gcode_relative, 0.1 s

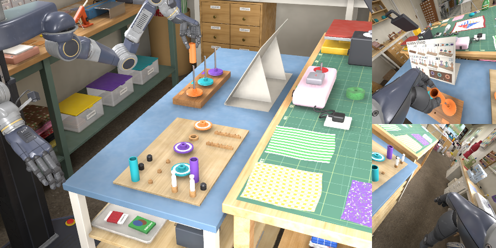R 457 -257 173, 0 0 -100, 100 0 0, 96, tips 15 -12 123, 21 106 124, 4 106 125, -13 107 122, -28 104 102. L 404 589 252, 20 -16 -97, -62 -79 0, 10, tips 15 -29 124, 15 -64 125, 7 -45 63, -10 -42 56, -22 -42 51. Base. Camera 1282 -827 808, -48 73 -48, 85 53 -5

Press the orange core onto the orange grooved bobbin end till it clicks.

T2 G91 G1 X0.0 Y0.0 Z0.0 A0.0 B0.0 C0.0 S0.0
